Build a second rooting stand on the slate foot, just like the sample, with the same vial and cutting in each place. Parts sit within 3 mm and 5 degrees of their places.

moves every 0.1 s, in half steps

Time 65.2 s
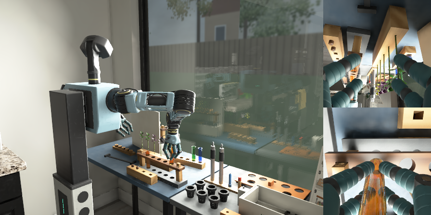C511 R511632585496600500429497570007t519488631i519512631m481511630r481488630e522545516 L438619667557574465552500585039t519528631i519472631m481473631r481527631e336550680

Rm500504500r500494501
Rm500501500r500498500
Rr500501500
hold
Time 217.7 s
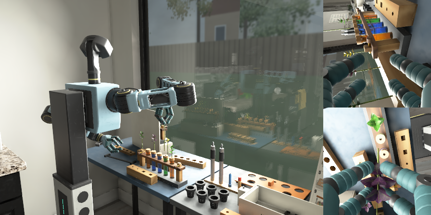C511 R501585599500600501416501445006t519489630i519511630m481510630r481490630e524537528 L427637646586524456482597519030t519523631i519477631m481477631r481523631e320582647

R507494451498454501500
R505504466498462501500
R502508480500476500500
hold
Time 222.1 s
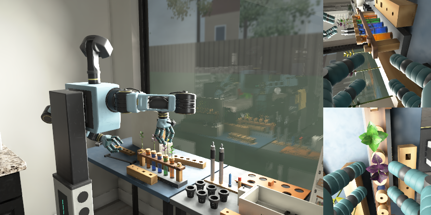C511 R502611595504600500422504438026t518479631i519521631m481521631r481478631e524547522 L427637646586525456482597519030t519523631i519477631m481477631r481523631e320582647

R502470518501550502500
R502476525501552502500
R503484531501552502500
R505490537501552502500
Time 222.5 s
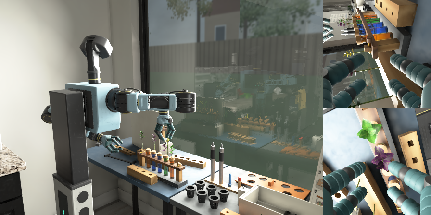C511 R502607598503600500407503462026t518479631i519521631m481522631r481478631e524546526 L427637646586525456482597519030t519523631i519477631m481477631r481523631e320582647

R505496542501552502500e506496543
R506502546501552502500e505494549
R505504549501552502500
R506506551501552502500
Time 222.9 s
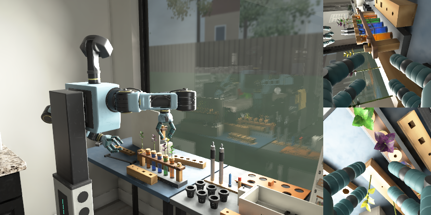C511 R503607606502600499400502490026t518479631i519521631m481522631r481478631e525545534 L427637646586525456482597519030t519523631i519477631m481477631r481523631e320582647

R506506551503552501500
R506506551503552501500
R505508549503552501500
R505506549501552502500
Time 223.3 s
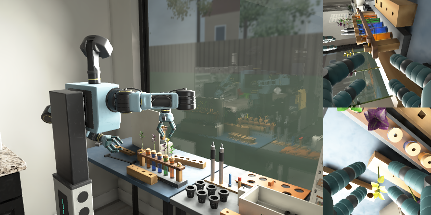C511 R504608613501600499401501516026t518479631i519521631m481522631r481478631e525546541 L427637646586525456482597519030t519523631i519477631m481477631r481523631e320582647

R506506551501552502500
R506506551503552501500
R505508549502552499500
R505510544502550499500
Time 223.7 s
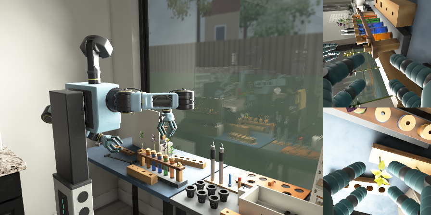C511 R505609622500600499411500546026t518479631i519521631m481522631r481478631e525547549 L427637646586525456482597519030t519523631i519477631m481477631r481523631e320582647

R505512535503546501500e494502532
R502516522503538501500
R502512511503526501500
hold
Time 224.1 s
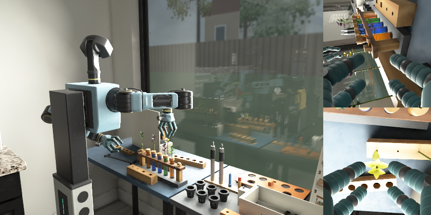C511 R506611627500600500424500565026t518479631i519521631m481522631r481478631e524548553 L427637646586525456482597519030t519523631i519477631m481477631r481523631e320581647

hold
hold
hold
R499512498
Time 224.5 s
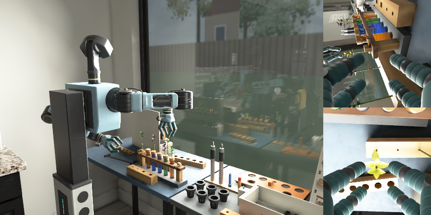C511 R506612627500600500426500567026t518479631i519521631m481522631r481478631e524548553 L427637646586525456482597519030t519523631i519477631m481477631r481523631e320582647

R498526497
R498542497
R498554497
R501554497
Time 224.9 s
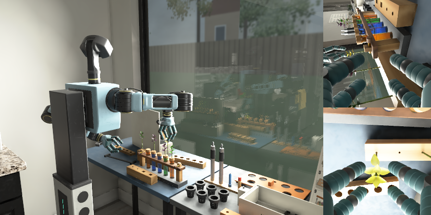C511 R506618627500600500426500567026t518479631i519521631m481522631r481478631e524550554 L427637646586525456482597519030t519523631i519477631m481477631r481523631e320582647

R501548497
R499532498
hold
R499506498
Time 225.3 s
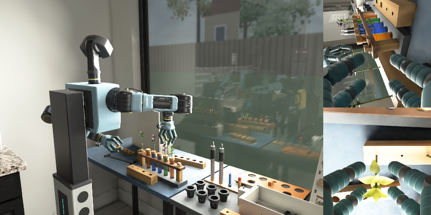C511 R506624627500600500426500567026t518479631i519521631m481522631r481478631e523553554 L427637646586525456482597519030t519523631i519477631m481477631r481523631e320581647

Rt500504500i500495500m500496500r500505500
hold
Rt500504500m500496500
Rt500504500i500495500m500496500r500505500
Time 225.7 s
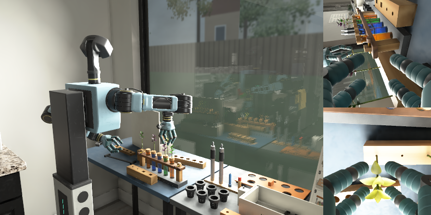C511 R506624627500600500426500567018t518483631i519517631m481518631r481483631e523553554 L427637646586525456482597519030t519523631i519477631m481477631r481523631e320582647

Rt500504500i500495500m500496500r500504500
Rt500504500m500496500r500504500
Rt500504500i500495500m500496500r500505500
Rt500504500i500495500m500496500
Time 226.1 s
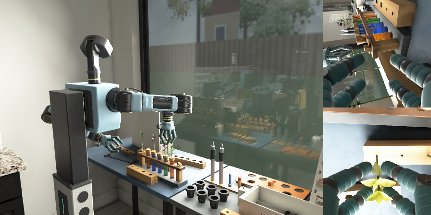C511 R506624627500600500426500567009t518487631i519512631m481514631r481487631e523553554 L427637646586525456482597519030t519523631i519477631m481477631r481523631e320582647

Rt501500500i500499500m500499500r500501500
Rt500502499i500495498m500494498r500505498
Rt500506497i500490495m500489495r500511495
Rt500508497i500488494m500487494r500513494
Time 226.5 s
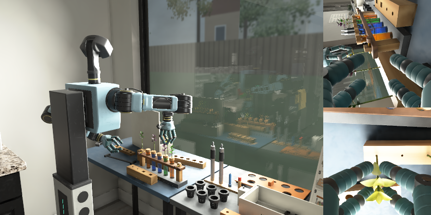C511 R506624627500600500426500567005t519489630i519510630m481512630r481488631e523553554 L427637646586525456482597519030t519523631i519477631m481477631r481523631e320582647

Rm500489495
hold
Rt499505498i500490496
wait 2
R499462498
R499424498
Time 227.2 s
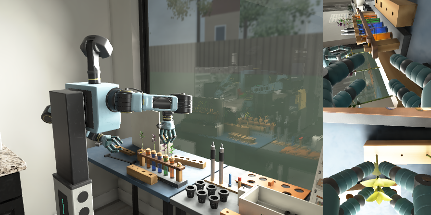C511 R506623627500600500426500567004t519489630i519509630m481512630r481489630e523553554 L427637646586525456482597519030t519523631i519477631m481477631r481523631e320582647

R499390498e504452495
R498382497500498500500e502446496 Le500500500
R500398496499486498500
R498424494497472499500
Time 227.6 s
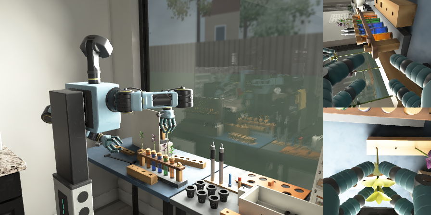C511 R506604627500600501423500564004t519489630i519509630m481512630r481489630e524546553 L427637646586524456482597519030t519523631i519477631m481477631r481523631e320582647

R497444492498458501500
R495456489498452501500
R492460484500448500500
R489464479500448500500
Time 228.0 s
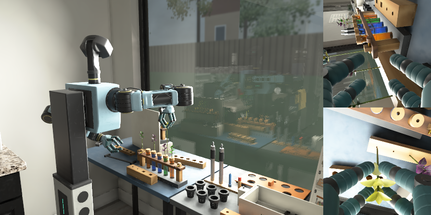C511 R505597626500600500409500542004t519489630i519509630m481512630r481489630e524543552 L427637646586525456482597519030t519523631i519477631m481477631r481523631e320582647

R486468474500448500500
R486470471500448500500
R483474466500448500500
R482476464500448500500
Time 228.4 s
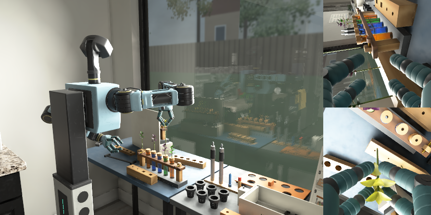C511 R503593621500600500401500515004t519489630i519509630m481512630r481489630e525541549 L427637646586524456482597519030t519523631i519477631m481477631r481523631e320582647

R480478461500448500500e502486473
R479480459498448501500e502488473
R478480457498448501500
R478480457498448501500
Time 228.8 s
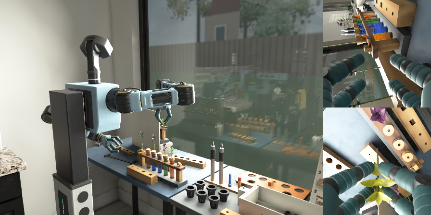C511 R499589615500600500401500486004t519489630i519509630m481512630r481489630e525540544 L427637646586524456482597519030t519523631i519477631m481477631r481523631e320582647

R478480457500448500500
R479480459500448500500
R479480459500448500500
R480480458498448501500
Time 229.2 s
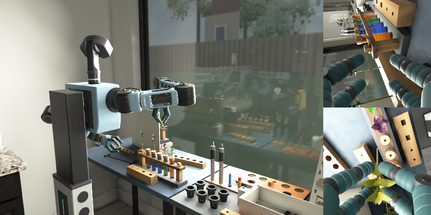C511 R496586609500600501409500458004t519489630i519509630m481512630r481489630e525539539 L427637646586525456482597519030t519523631i519477631m481477631r481523631e320582647

R479484459498448501500
R481486462498448501500
R483496470500454500500
R489504479500462500500
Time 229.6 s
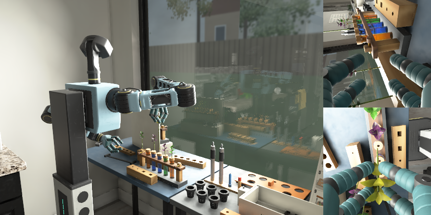C511 R494584604500600500422500437004t519489630i519509630m481512630r481489630e525539535 L427637646586525456482597519030t519523631i519477631m481477631r481523631e320582647

R494506487500474500500
hold
hold
hold
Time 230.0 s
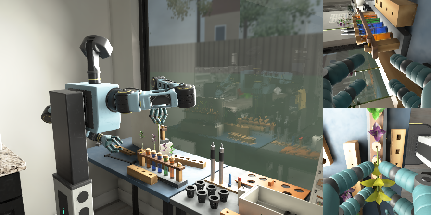C511 R493585603500600500430500429004t519489630i519509630m481512630r481489630e525540534 L427637646586525456482597519030t519523631i519477631m481477631r481523631e320582647

R499500498
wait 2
R501508497
R503516498
R502524499e501504497
R500528500e500504500
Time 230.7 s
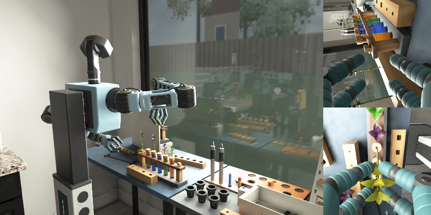C511 R493587603500600500430500429004t519489630i519509630m481512630r481489630e525541534 L427637646586525456482597519030t519523631i519477631m481477631r481523631e320582647

R497526499i501491496m501490496r501512495
R497520499
R499512498
R499506498
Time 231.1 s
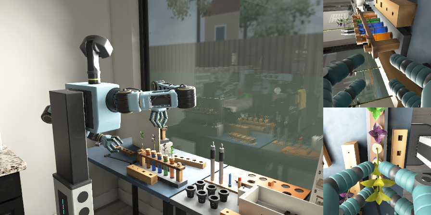C511 R493591603500600500430500429004t519489630i519509630m481512630r481489630e525542534 L427637646586525456482597519030t519523631i519477631m481477631r481523631e320582647

hold
hold
hold
R494530499498500497500
R493562500497500495500i501491496m501489496r501512495
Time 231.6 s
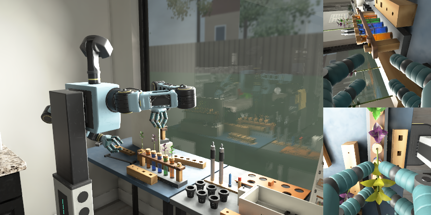C511 R493591603500600500430500429004t519489630i519509630m481512630r481489630e525542534 L427637646586525456482597519030t519523631i519477631m481477631r481523631e320582647

R493594500497500495500i501491496m501489496r501512495
R496610498i501491496m501489496r501512495
R498618497501500497500i501491496m501489495r501512494
R501616494e498542504
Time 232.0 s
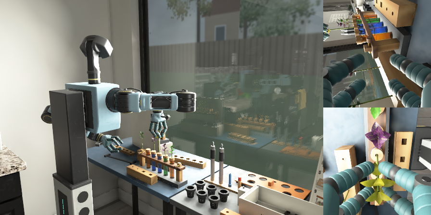C511 R493606604502600498430500429004t519489630i519509630m481512630r481489630e525548536 L427637646586525456482597519030t519523631i519477631m481477631r481523631e320582647

R501600494e498534501
R500576496t499504498i501493497m501492497r501509496
R500546496t500501499i500498499m500497499r500503499
Rt500499500i500501500m500501500r500499500
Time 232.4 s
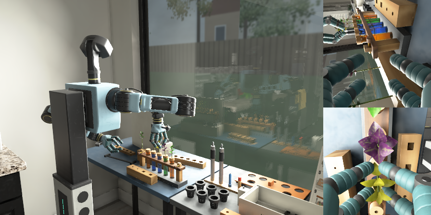C511 R493622603503600498430501429004t519489630i519510630m481512630r481488630e525553537 L427637646586525456482597519030t519523631i519477631m481477631r481523631e320582647

Rt500497500i500503500m500503500r500497500
Rt500496500i500504500m500504500r500496500
hold
hold
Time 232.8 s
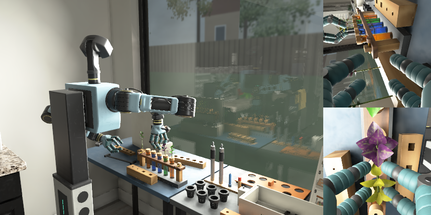C511 R493623603503600499430501429013t519485630i519514630m481516631r481484631e525554537 L427637646586525456482597519030t519523631i519477631m481477631r481523631e320582647

Ri500503500
R499496498t500495501i500507500m500505500r500495500
R499482498
R497464499t500495501i500505501
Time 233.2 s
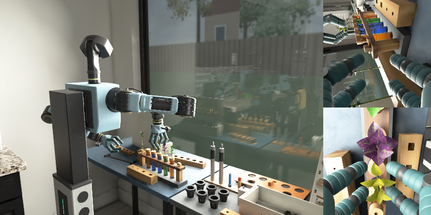C511 R493622603503600499430501429023t519480631i519520630m481520631r481480631e525553536 L427637646586525456482597519030t519523631i519477631m481477631r481523631e320582647

R497450499
R498444501500502500500r500499500
R498440504500514500500
R494438509500528500500
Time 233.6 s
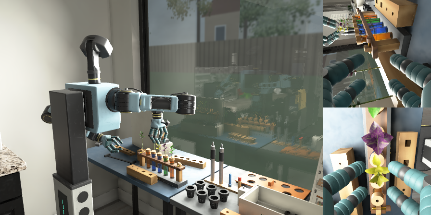C511 R493613603503600499427501432026t519479631i519521631m481521631r481479631e525550536 L427637646586525456482597519030t519523631i519477631m481477631r481523631e320582647

R488444522500540500500
R480454539501548502500
R472472556501552502500e498488568
R466486569501552502500
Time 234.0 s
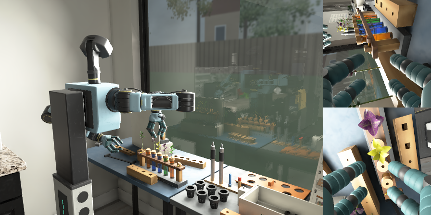C511 R490606610502600498412501453026t519479631i519521631m481521631r481479631e525548542 L427637646586525456482597519030t519523631i519477631m481477631r481523631e320582647

R462498578500552500500
R460504582502552499500
R456506584503552501500
R456506584503552501500
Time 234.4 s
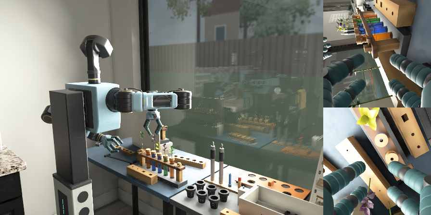C511 R483607623501600498402501479026t519479631i519521631m481521631r481479631e523548557 L427637646586525456482597519030t519523631i519477631m481477631r481523631e320582647

R456506584503552501500
R458506583503552501500
R458506583504552500500e459504581
R459506585504554500500e455500578
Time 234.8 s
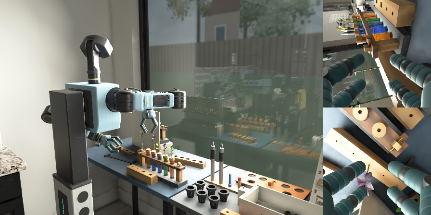C511 R477608635501600497400501505026t519479631i519521631m481521631r481479631e517550571 L427637646586525456482597519030t519523631i519477631m481477631r481523631e320581647

R459506585504554500500
R459506585504552500500
R458504583504552500500
R458506583503552501500
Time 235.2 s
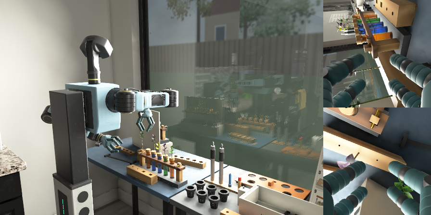C511 R471609649500600498406501533026t519479631i519521631m481521631r481479631e508550584 L427637646586524456482597519030t519523631i519477631m481477631r481523631e319582647

R458506583503552501500
R460508582504552500500
R467512568504546500500
R476516548504538500500
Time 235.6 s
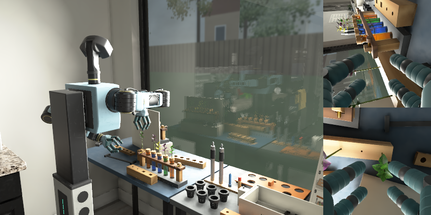C511 R464610664500600498420501561026t519479631i519521631m481521631r481479631e497552594 L427637646586524456482597519030t519523631i519477631m481477631r481523631e319582647

R488514526504526500500
hold
hold
hold
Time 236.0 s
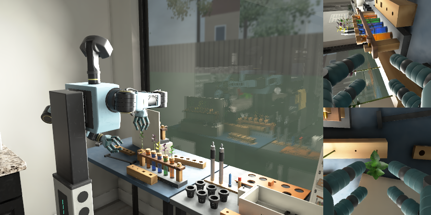C511 R463612666500600500426500567026t519479631i519521631m481521631r481479631e494553596 L427637646586525456482597519030t519523631i519477631m481477631r481523631e319582647

hold
R499512498
R500526500
R499544498
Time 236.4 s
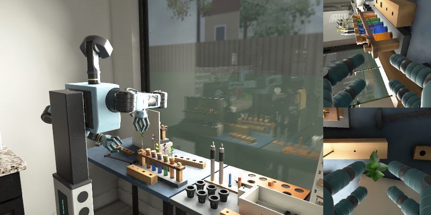C511 R463614666500600500426500567026t519479631i519521631m481521631r481479631e494554596 L427637646586524456482597519030t519523631i519477631m481477631r481523631e319582647

R501552497e490522504
R501554497e491522501
R501546497e490516504
R501530497
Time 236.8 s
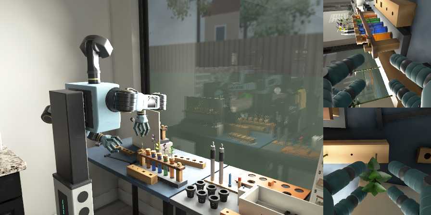C511 R463622667500600500426500567026t519479631i519521631m481521631r481479631e492557596 L427637646586524456482597519030t519523631i519477631m481477631r481523631e320581647

R500516496
hold
Rt500505500i500494500m500496501r500504501
hold
